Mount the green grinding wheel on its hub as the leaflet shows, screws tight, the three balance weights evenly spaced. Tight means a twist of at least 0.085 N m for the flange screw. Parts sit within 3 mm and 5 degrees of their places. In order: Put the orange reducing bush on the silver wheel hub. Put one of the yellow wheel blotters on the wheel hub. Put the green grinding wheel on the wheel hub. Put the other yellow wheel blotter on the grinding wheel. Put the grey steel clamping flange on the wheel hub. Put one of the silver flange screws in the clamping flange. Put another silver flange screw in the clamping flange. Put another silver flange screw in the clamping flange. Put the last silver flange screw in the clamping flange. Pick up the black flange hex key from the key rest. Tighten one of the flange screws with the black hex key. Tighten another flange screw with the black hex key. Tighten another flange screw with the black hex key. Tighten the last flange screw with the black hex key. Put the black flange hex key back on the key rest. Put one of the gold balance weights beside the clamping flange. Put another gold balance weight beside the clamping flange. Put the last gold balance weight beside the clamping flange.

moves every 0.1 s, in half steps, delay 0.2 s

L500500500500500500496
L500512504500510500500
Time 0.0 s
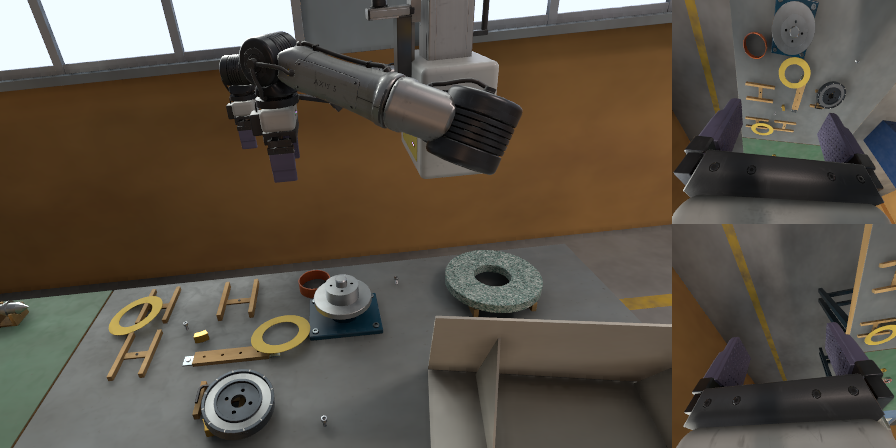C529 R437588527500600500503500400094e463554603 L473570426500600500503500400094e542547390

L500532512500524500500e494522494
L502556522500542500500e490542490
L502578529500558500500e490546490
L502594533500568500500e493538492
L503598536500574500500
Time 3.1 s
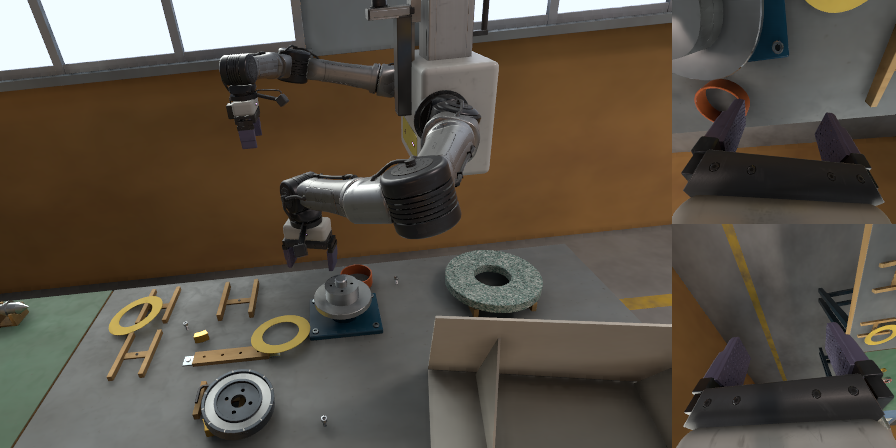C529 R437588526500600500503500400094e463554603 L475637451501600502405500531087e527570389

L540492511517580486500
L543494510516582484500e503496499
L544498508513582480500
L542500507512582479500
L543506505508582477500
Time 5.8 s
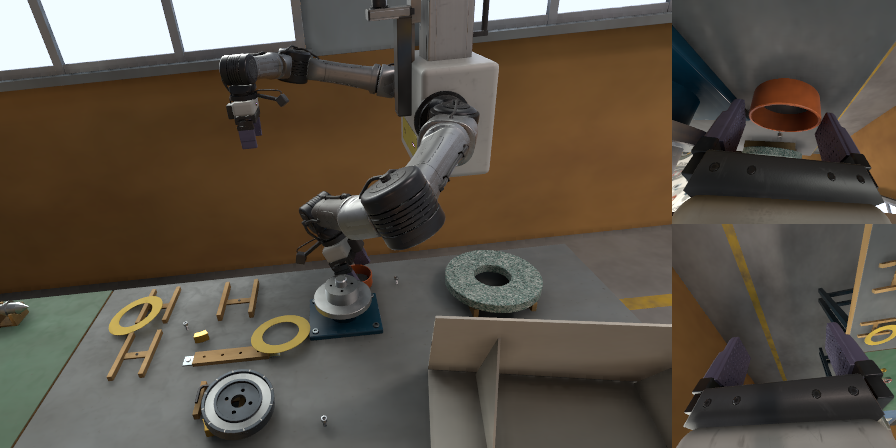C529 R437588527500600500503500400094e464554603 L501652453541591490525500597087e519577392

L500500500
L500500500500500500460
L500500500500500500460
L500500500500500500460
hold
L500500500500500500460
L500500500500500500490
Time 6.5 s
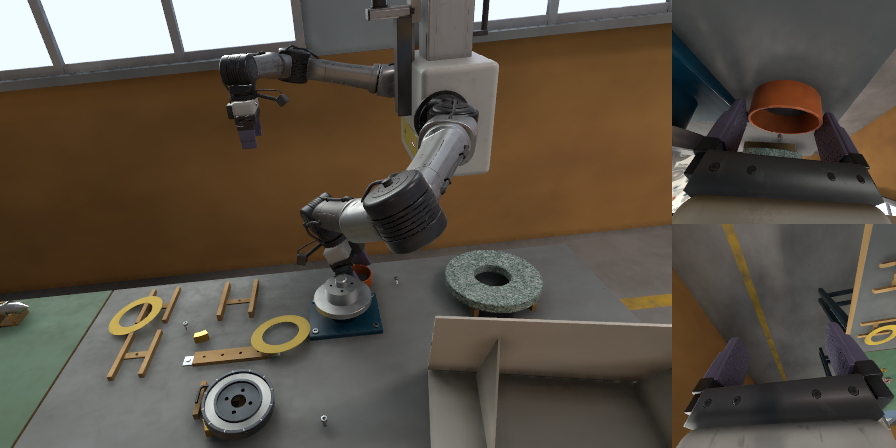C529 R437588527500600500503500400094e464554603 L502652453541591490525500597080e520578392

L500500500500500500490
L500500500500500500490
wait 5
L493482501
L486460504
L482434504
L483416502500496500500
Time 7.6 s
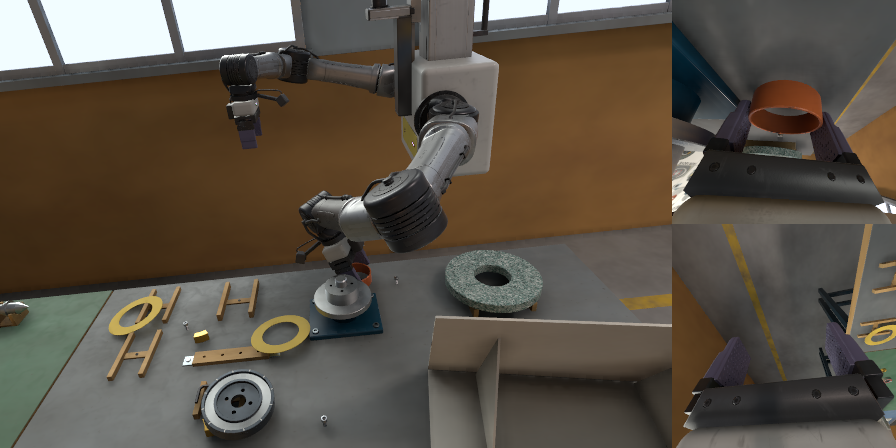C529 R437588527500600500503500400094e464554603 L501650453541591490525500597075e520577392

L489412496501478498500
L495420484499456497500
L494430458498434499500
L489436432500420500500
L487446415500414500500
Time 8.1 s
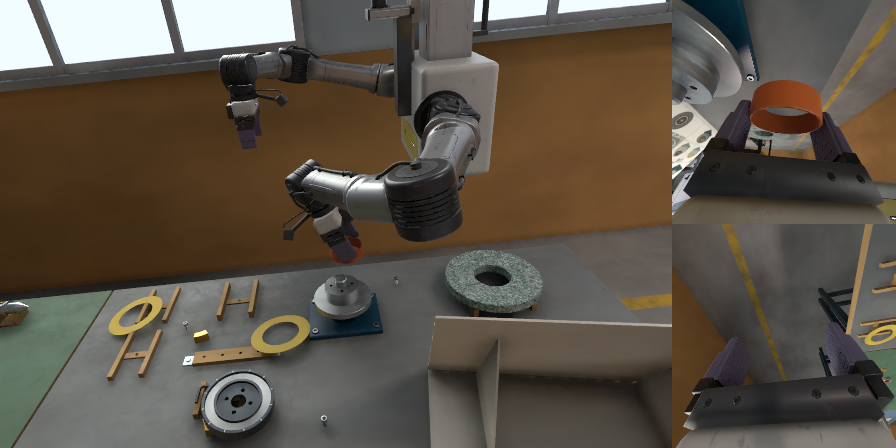C529 R437588527500600500503500400094e464554603 L497627449542591502496500600075e531572388

L486458410501414498500
L485476416500422500500
L486494426498434499500
L491522454498460499500
L496540482500484500500
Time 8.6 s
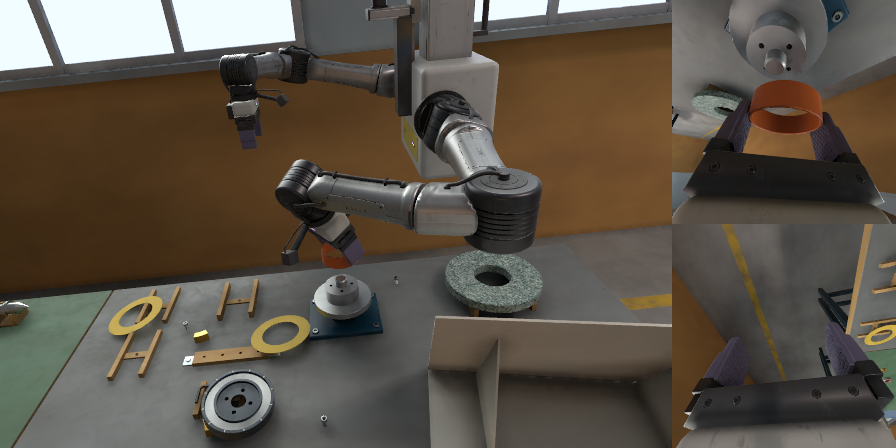C529 R437588526500600500503500400094e463554603 L494618429532591528435499576075e552576384

L498534499
hold
L500502500
hold
hold
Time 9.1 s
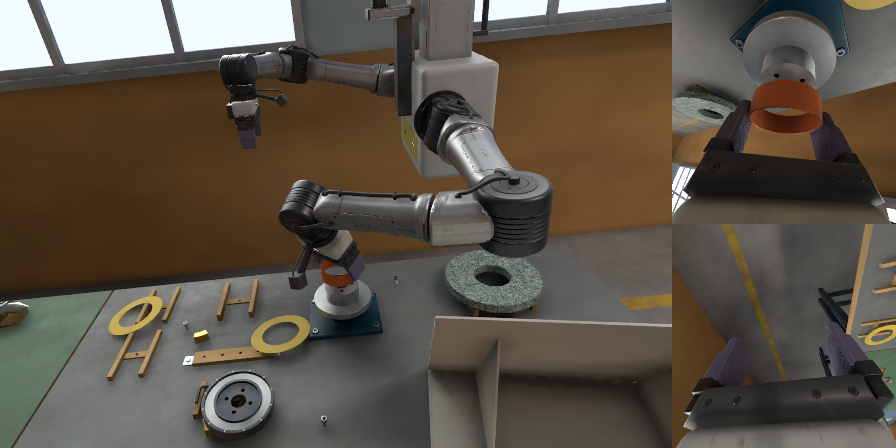C529 R437588527500600500503500400094e464554603 L493624425528591531426500567075e557577384

hold
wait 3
L500512500
L500522500
L503526499
L501524498498500499500
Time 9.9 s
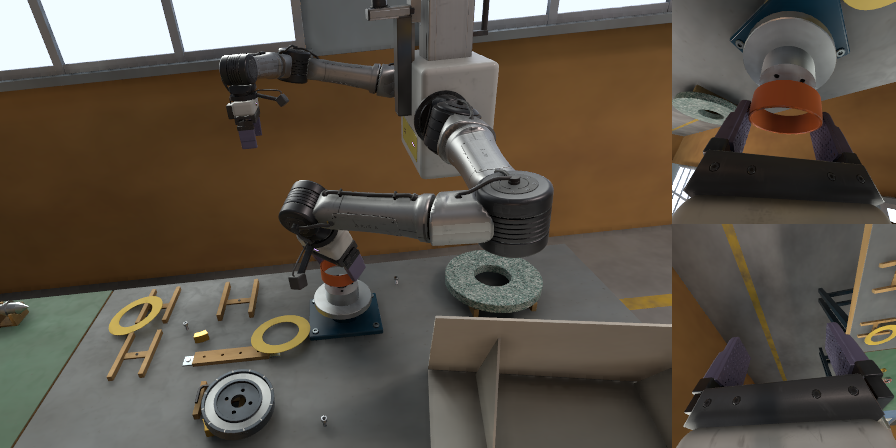C529 R437588526500600500503500400094e464554603 L493626425528591531426500567075e557577384

L500518500
L499512502
L500514500
L500520500
L500522500
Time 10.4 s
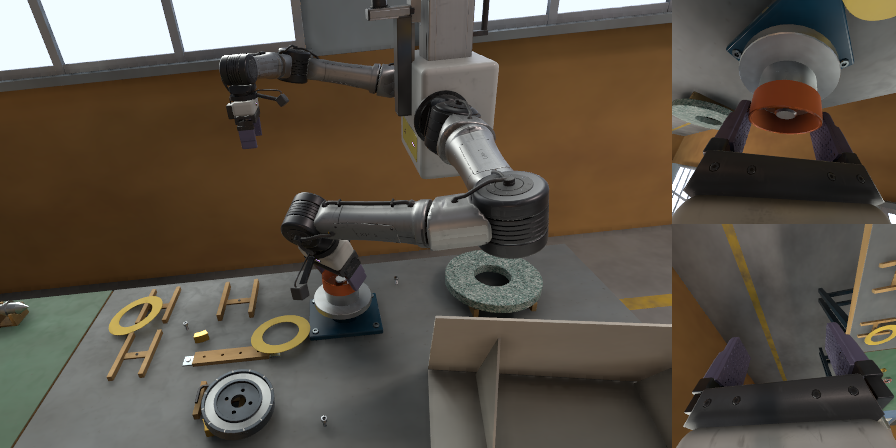C529 R437588527500600500503500400094e464554603 L493631425529591531426501567075e556578384

L500522500
L500520500
L500516500
hold
L500502500
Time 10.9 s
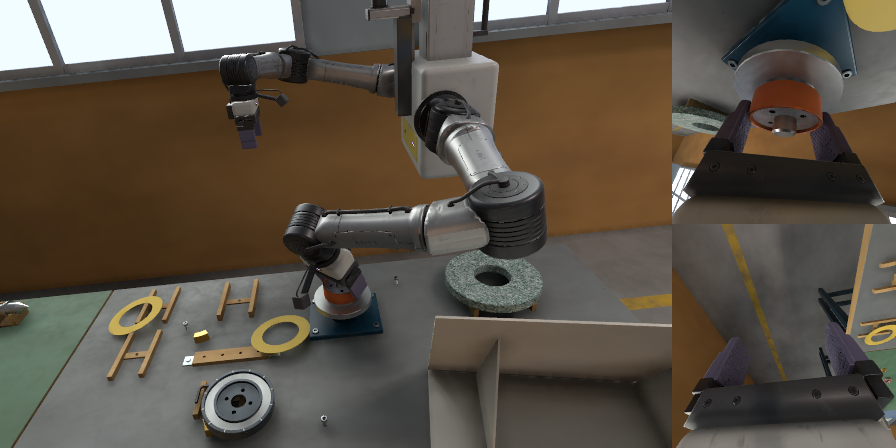C529 R437588527500600500503500400094e464554603 L493636425529591531426501567075e555578384

hold
hold
L500502500500500500510
hold
hold
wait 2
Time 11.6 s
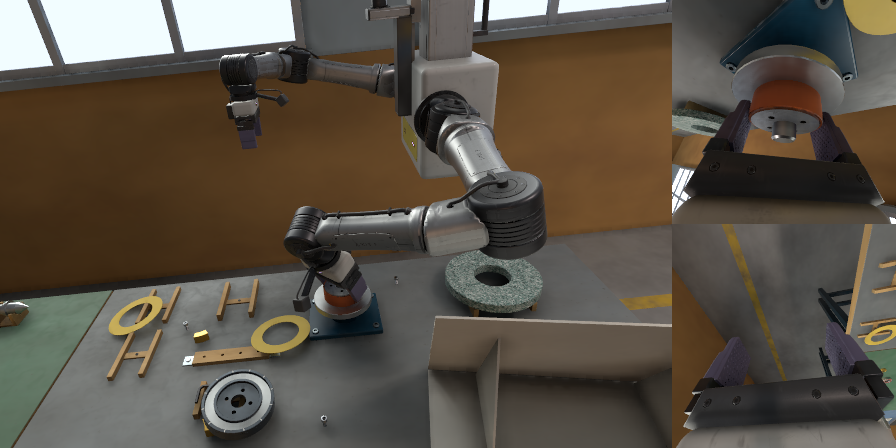C529 R437588526500600500503500400094e464554603 L493637425529591531426500567080e555578384

hold
L500488500
L500470500
L500458500
L500454500
L500464500
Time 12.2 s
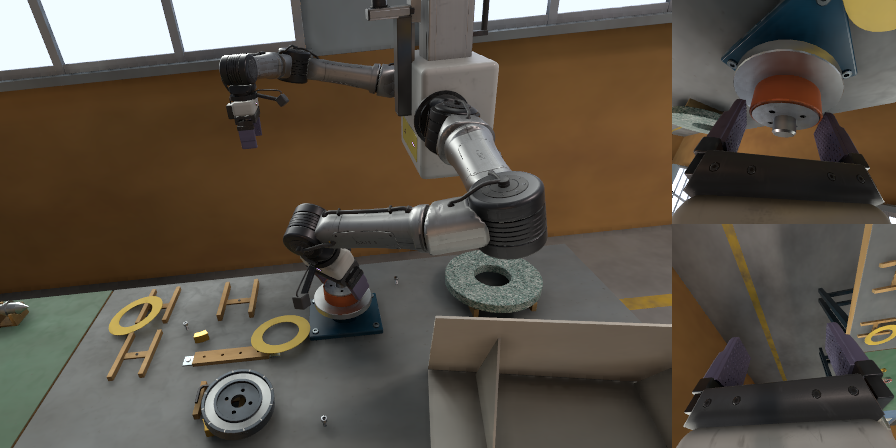C529 R437588527500600500503500400094e464554603 L493634425529591531426501567085e556578384

L500482500
hold
L500500500
hold
L500492500
L500478500
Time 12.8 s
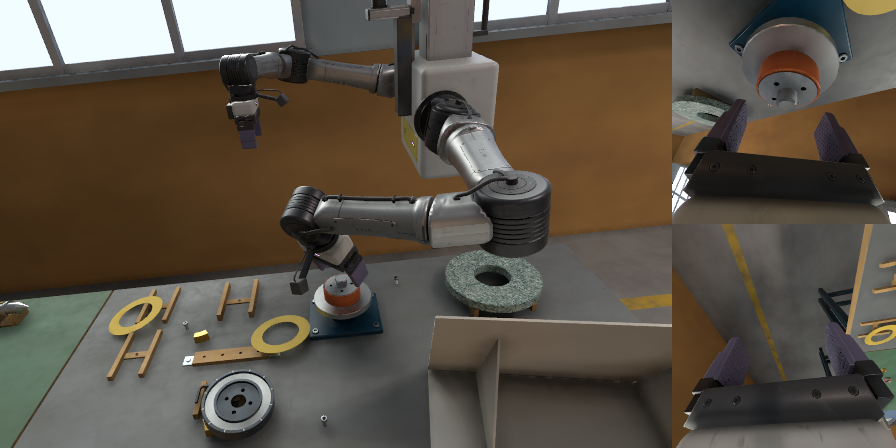C529 R437588527500600500503500400094e464554603 L493627425529591531426500567085e557577384

L500460500
L500444500
L500440500
L500452500
L500470500
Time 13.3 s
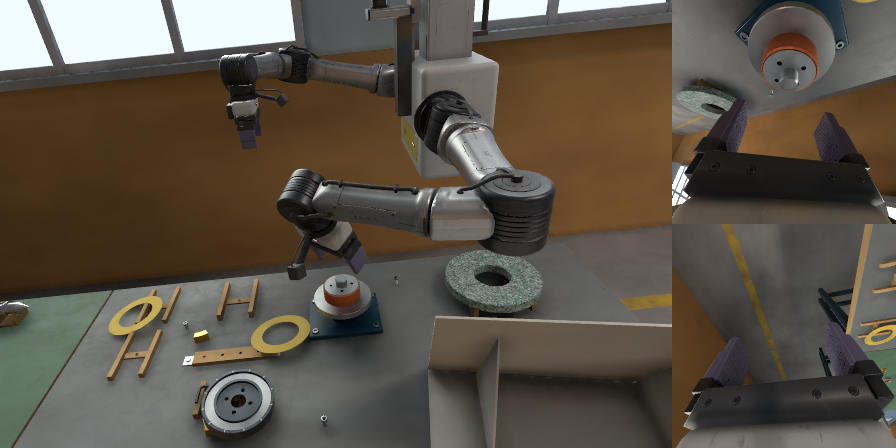C529 R437588527500600500503500400094e464554603 L493617425528591531426500567085e557577384

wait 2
L500500500
hold
B500500501
B501500505
B502500511
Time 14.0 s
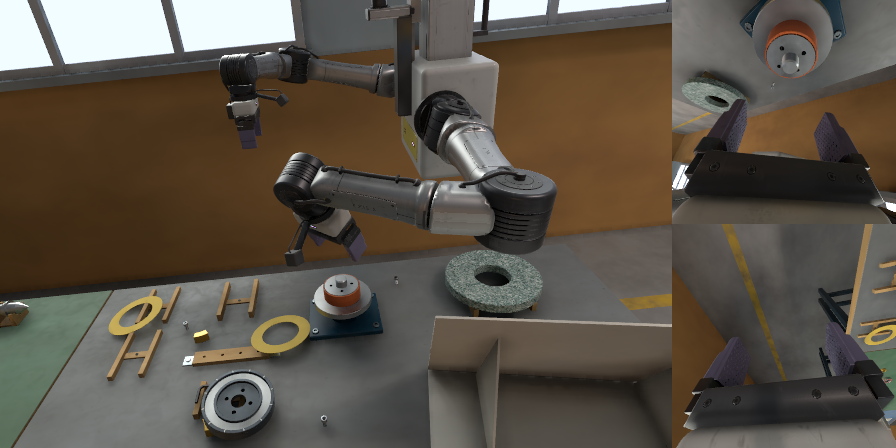C529 R437588527500600500503500400094e464554603 L493612425529591531426500567085e557576384

B503500518
B504500524
B506500529
B507500535
B508499540
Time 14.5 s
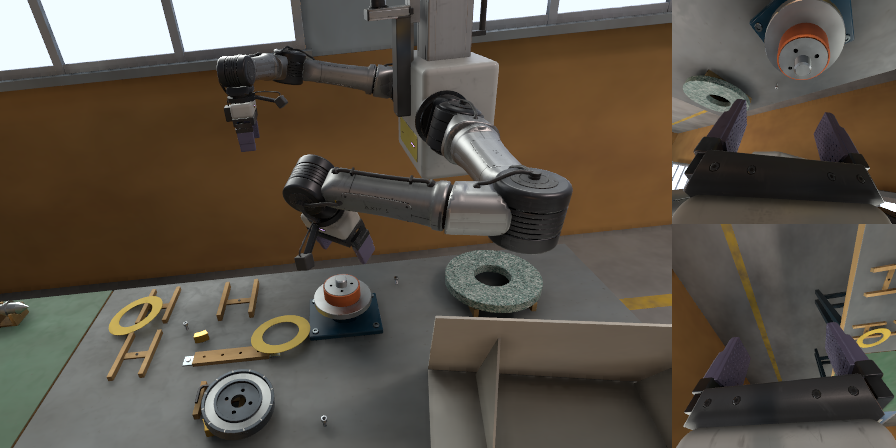C529 R437588520500600500508500400094e459554598 L497612422527591532423500564085e563576384

B509499546
B511499551
B513498556
B514497560
B515497564
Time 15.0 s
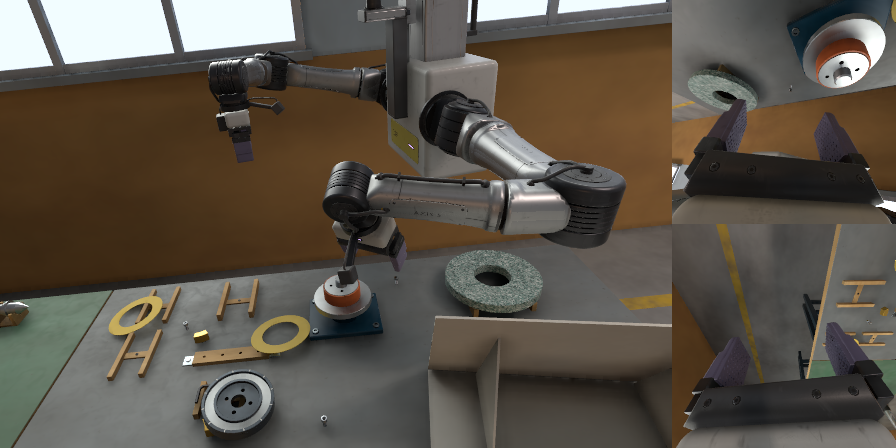C529 R436588500500600500523500403094e447554580 L512612413522591536414500551085e582576385

B516496568
B518494572
B519492576
B519491579
B520489581
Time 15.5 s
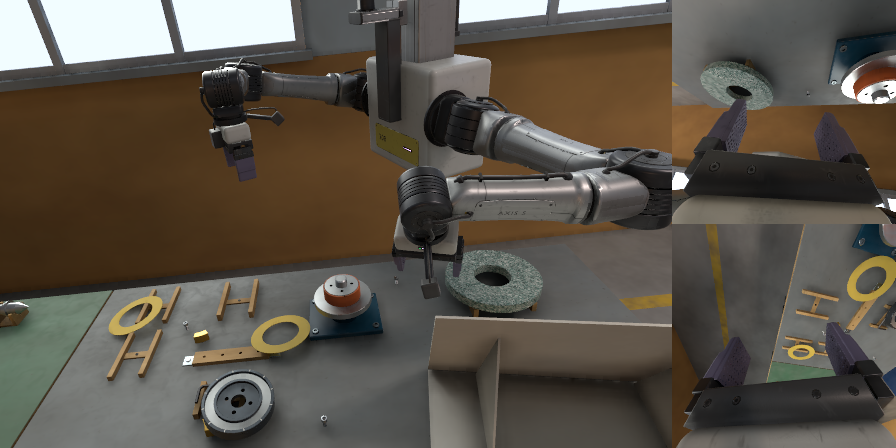C529 R440588471500600500546500411094e431554551 L534612404512591540404500529085e610576394

B520487583
B520486585
B520485586
B519483587
B518481588
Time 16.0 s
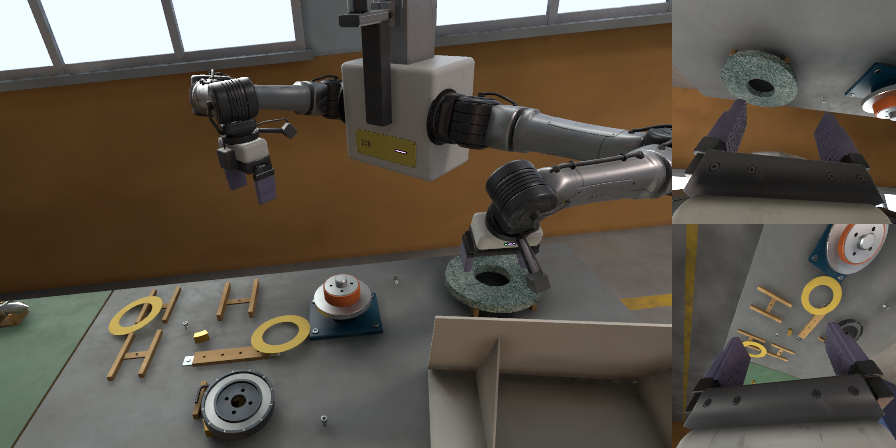C529 R452588440500600500570500429094e420554514 L562612404500591542400500499085e637576418

B517480588
B516479587
B514478587
B512478586
B511478584
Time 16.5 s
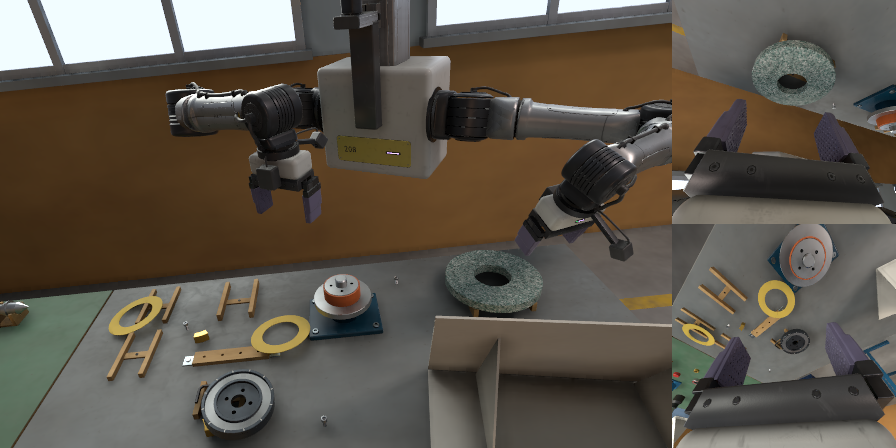C529 R474588417500600500589500455094e419554476 L589612418486591540406500467085e656576454

B509479582
B507479580
B505480577
B503481573
B502483570
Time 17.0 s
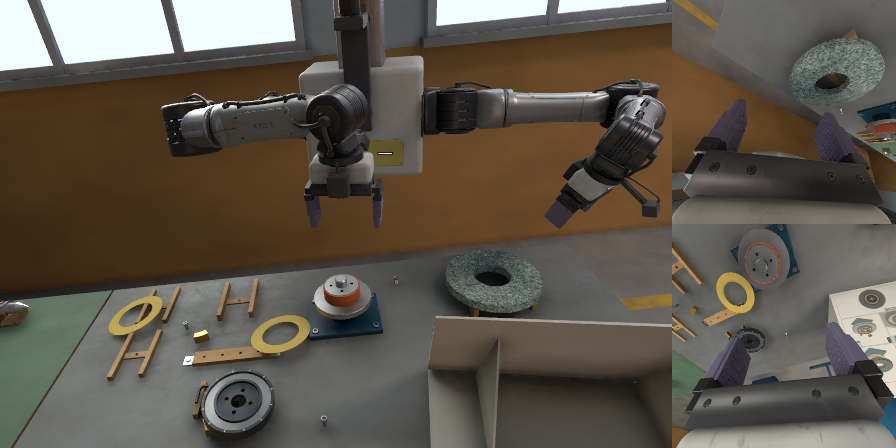C529 R500588405500600500599500484094e430554446 L609612442475591534420500440085e662576497

B502484567
B501485563
B500487558
B499488553
B499490548
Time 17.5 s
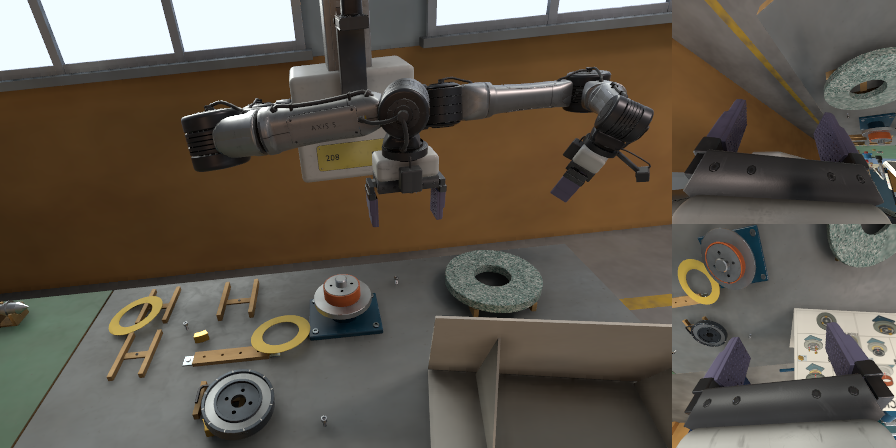C529 R524588406500600500600500510094e446554427 L621612469467591526438500421085e657576536

B499491543
B499493537
B499494532
B499495526
B499496520
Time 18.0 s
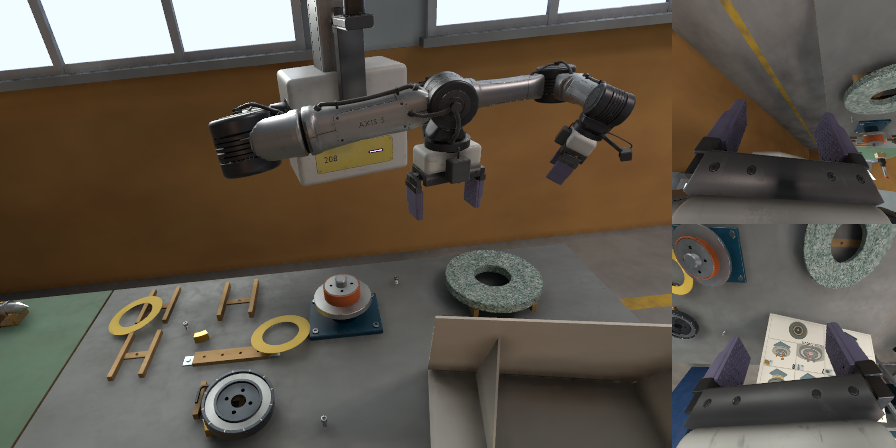C529 R540588411500600500596500527094e460554418 L625612490463591520453500412085e649576562

B499498514
B499499508
hold
hold
hold
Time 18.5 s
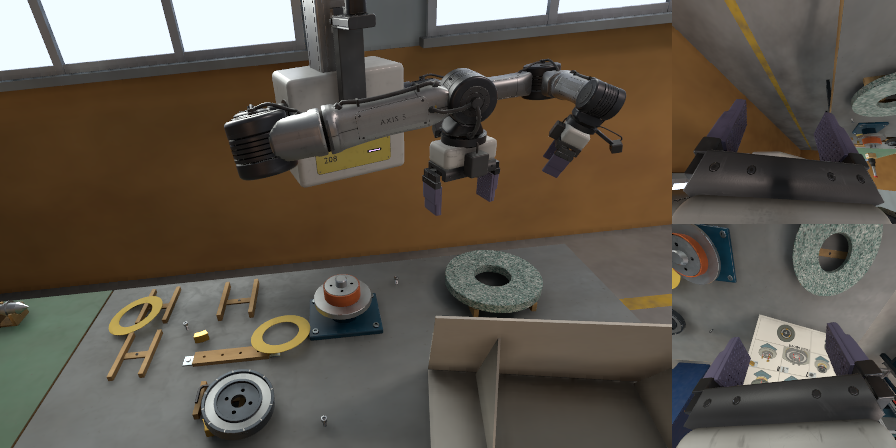C529 R547588414500600500594500533094e466554416 L626612499462591518459500409085e645576572

hold
hold
R480512498500492500460
R456524494499480502460
R431538489496470503460
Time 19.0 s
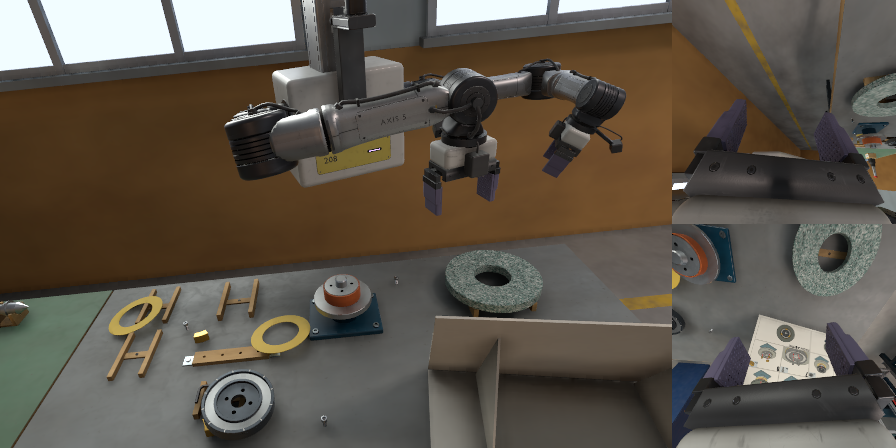C529 R546588414500600500594500534094e464555415 L626612498462591518459501409085e645576572

R415548489496464503500
R407554490496460503460
R404554488496458503465e407526494
R404554488496456503500
R405554486496458503500
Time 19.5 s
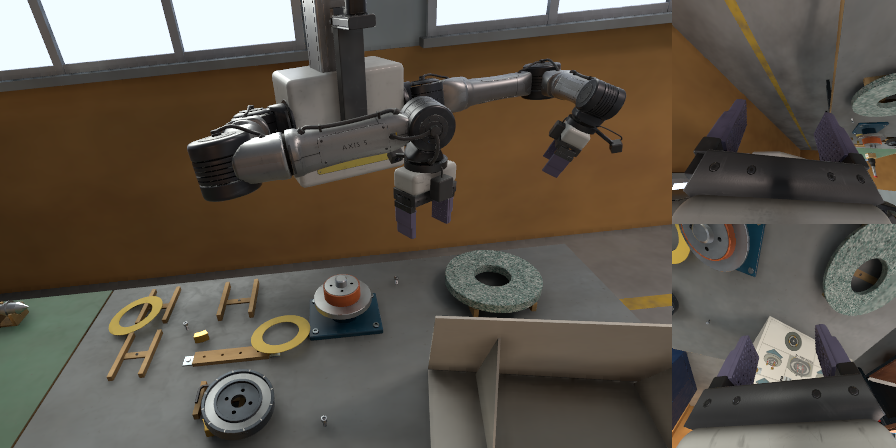C529 R528598412499600497582503558067e448561412 L626612498462591518459500409085e645576572

R404556488496458503500
R404556488496458503500
R404554488495458502500
R405554486495458502500
R404556488495458502500e404526538
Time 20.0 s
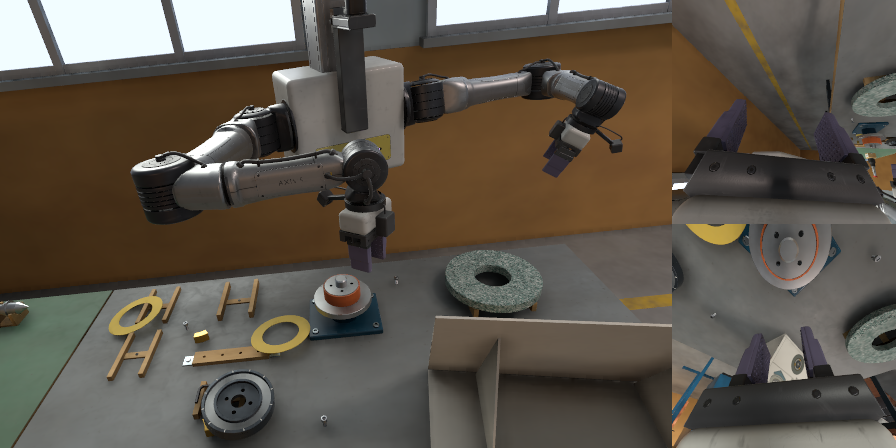C529 R500615408499600492549507587041e416572416 L626612498462591518459500409085e645576572

R404556488496456500500e404520545
R406554489496456500500
R407554487496458500500
R408556488496458498500
R417558489496460498500
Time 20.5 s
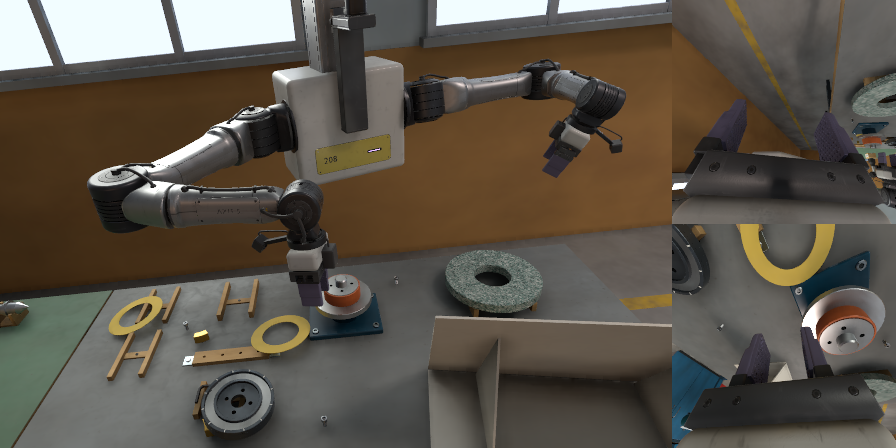C529 R477628405503599488516511598041e396577425 L626612498462591518459500409085e645576572

R441556490496472498500
R468550492498484499500
R489532494498492499500
hold
hold
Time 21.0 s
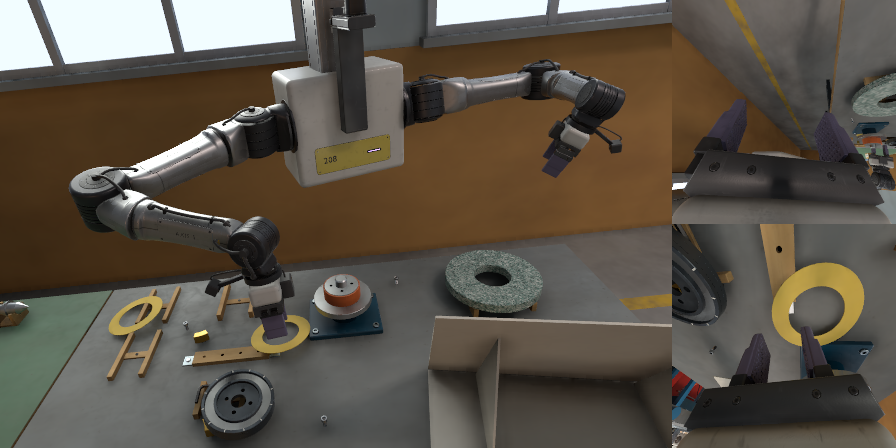C529 R459643403508599487487514598041e380582437 L625612499462591518459500409085e645576572

R500500500
hold
hold
hold
hold
hold
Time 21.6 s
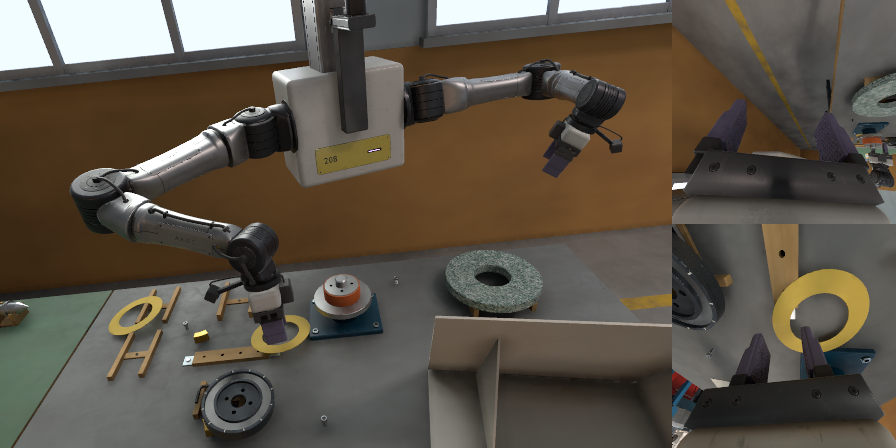C529 R459644402509599487486515598041e380583437 L626612498462591518459500409085e645576572

R502516496
R505532496
R505538496
R502530496e508504493
R502522496
R502514496
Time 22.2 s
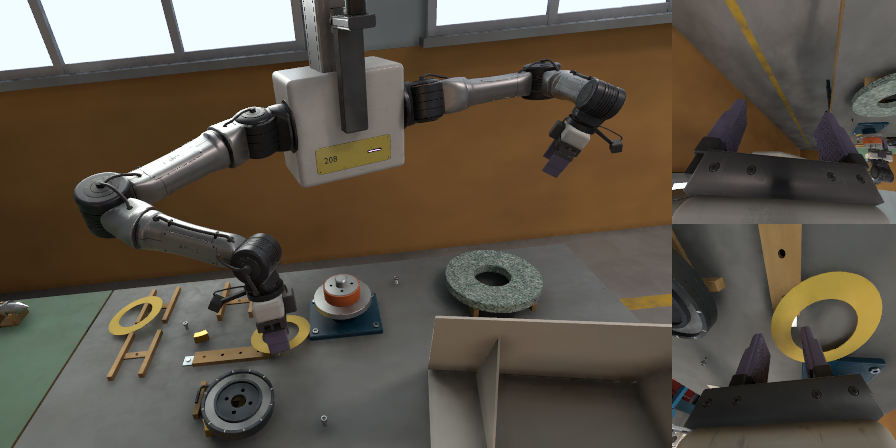C529 R460650401509599487486514598041e382585436 L626612498462591518459501409085e645576572

hold
R500502500
R500500500500500500496
hold
hold
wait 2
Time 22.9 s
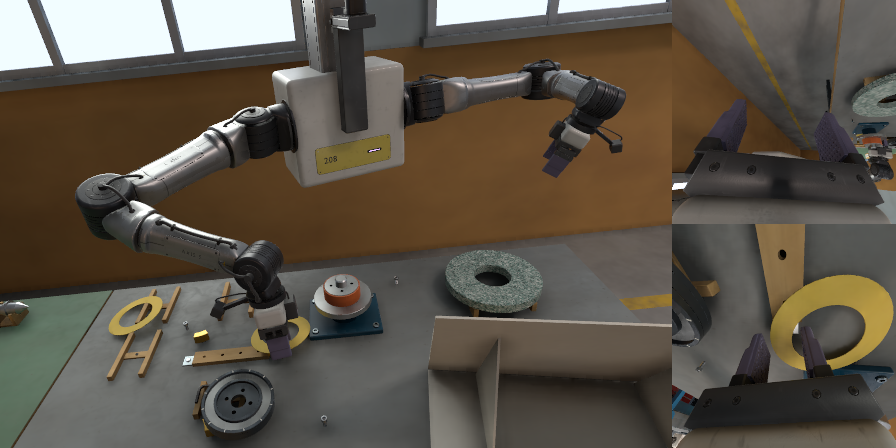C529 R460653401509599487486515598041e383585435 L626612498462591518459500409085e645576572

R500500500500500500496
hold
R500500500500500500496
hold
R500500500500500500496
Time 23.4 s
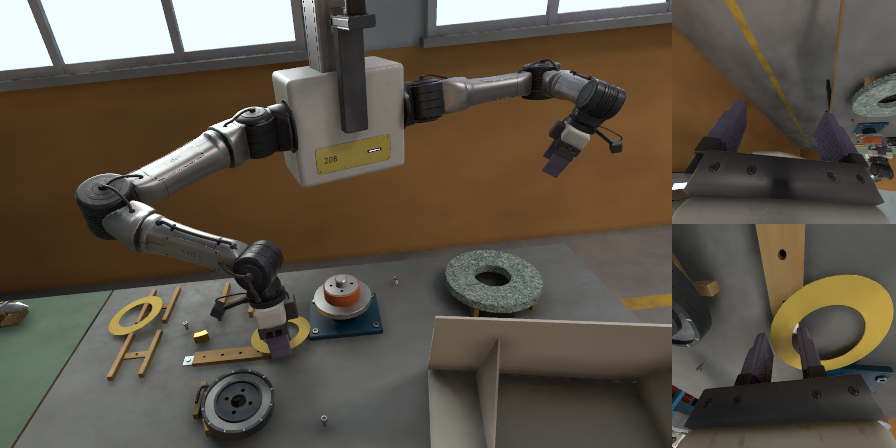C529 R460653401509599487486514598033e383585435 L626612498462591518459500409085e645576572

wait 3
R500500500500500500496
hold
hold
R499482502
R498460504
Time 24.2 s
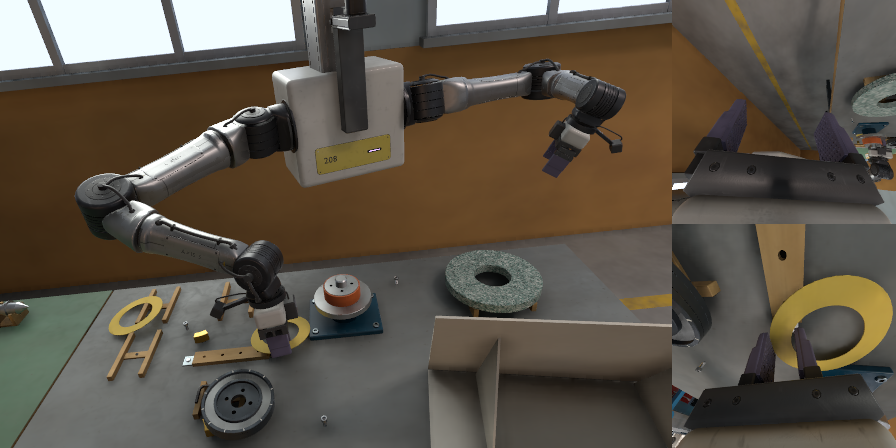C529 R460653401509599487485514598027e383585435 L626612498462591518459500409085e645576572

R497432505502498501500
R501416507502494501500
R525416512504486505500
R556430519508478507500
R582448525508474507500e564478446
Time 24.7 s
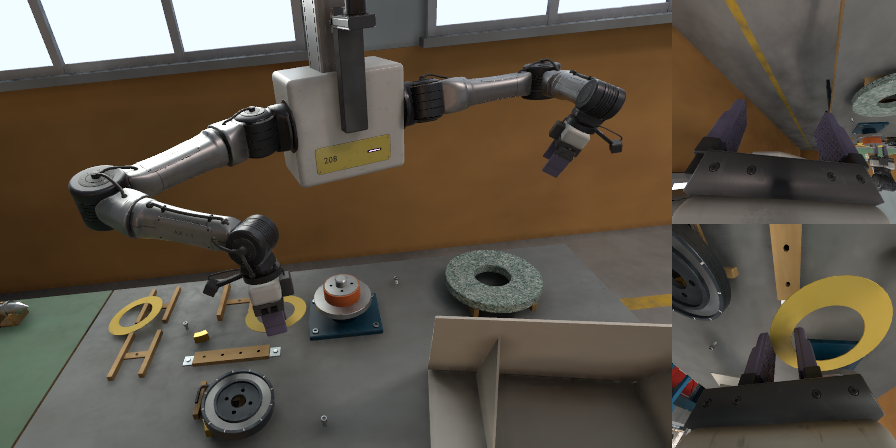C529 R460638402509599487483514598027e381581437 L626612498462591518459500409085e645576572

R595462527508472507500e579478441 Le500498500
R597472531508472507500e590484440
R597478531508472507500e594486447
R595490530508474507500
R588504526506476506500
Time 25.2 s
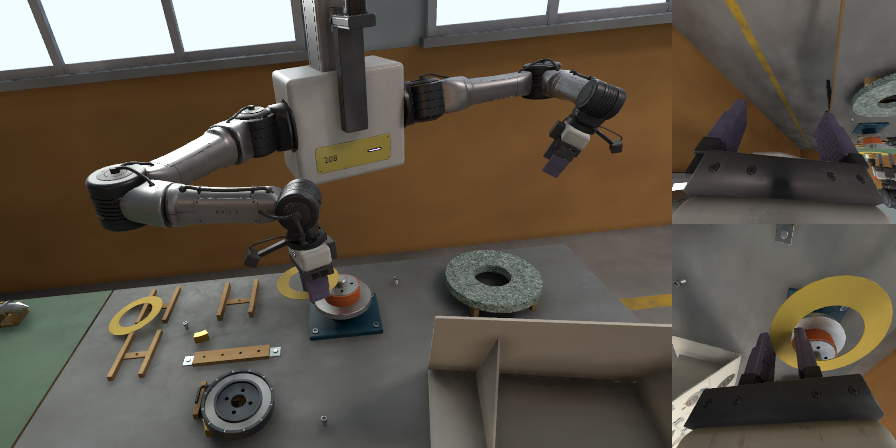C529 R482626409504600496459505591027e397575424 L626612498462591518459501409085e645576572

R557526518504484505500
R521542507
R499534502
R496514500
hold
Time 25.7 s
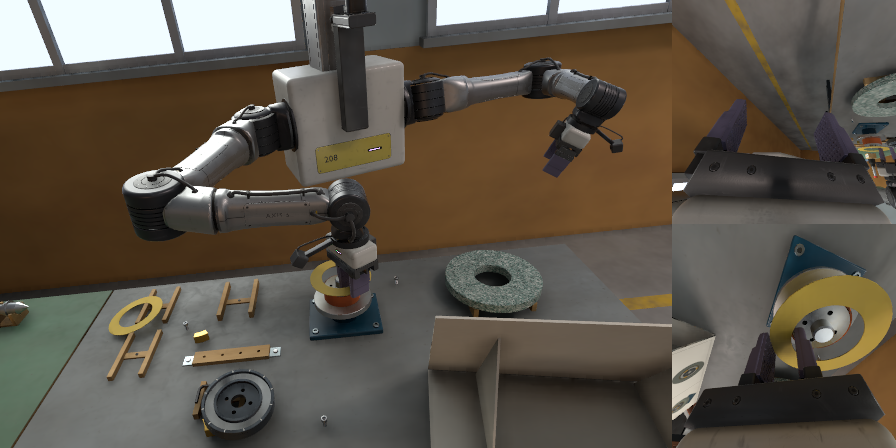C529 R498631414500600501446499584027e416577416 L626612498462591518459501409085e645576572

hold
hold
R500500500
hold
hold
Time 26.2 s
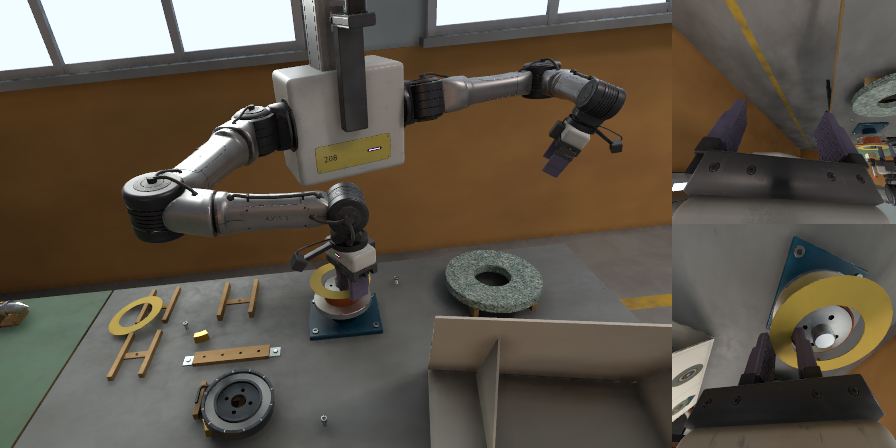C529 R497632414500600500446500584027e416578416 L626612498462591518459500409085e645576572

hold
R500500500491500495500
R500502500485500490500
R500504500485500490500
R502506501490500492500
R501506498495500497500
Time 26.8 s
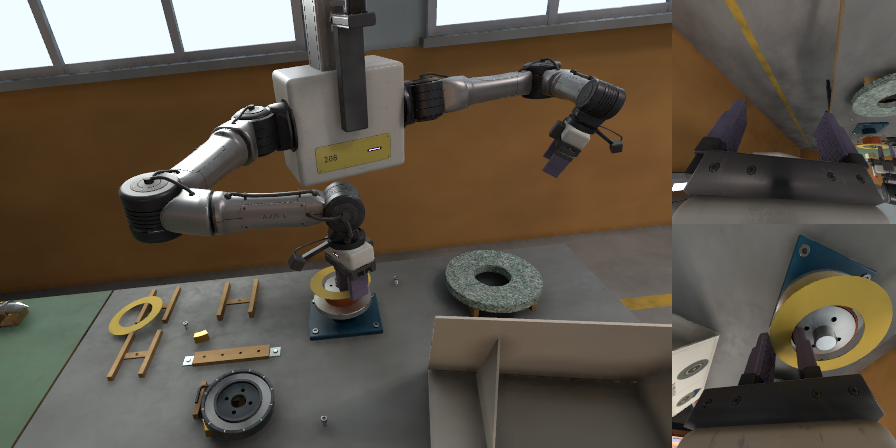C529 R497632414505600494446508584027e414578416 L626612498462591518459500409085e645576572

R502506496
R502504496
R502502496
hold
hold
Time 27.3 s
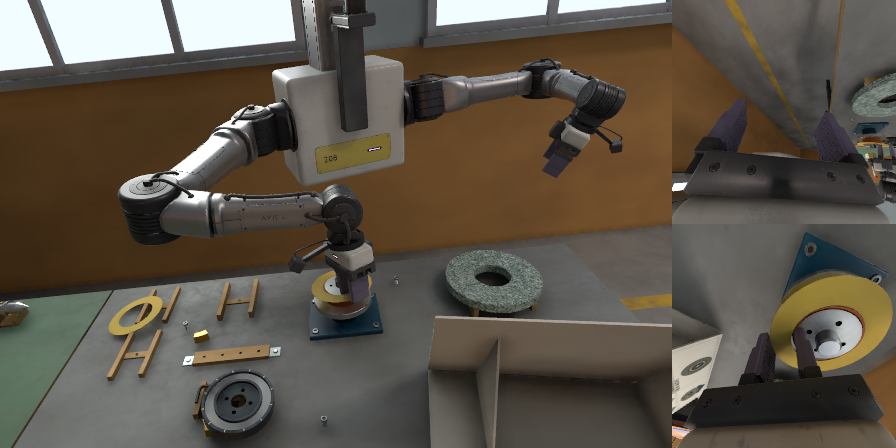C529 R498633414507599490446512584027e413579417 L626612498462591518459500409085e645576572

hold
hold
R501502498498500499510
R501502498498500499507
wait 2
R499502502
hold
